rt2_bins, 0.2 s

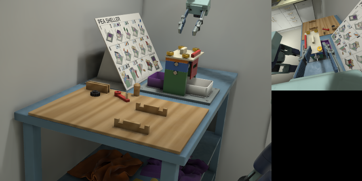R 459 -156 1097, 2 80 -61, 100 1 5, 48. Base. Camera 116 1196 1262, 36 -88 -31, -91 -40 6

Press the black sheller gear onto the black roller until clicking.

0 145 158 119 100 121 132 167 128 128 128
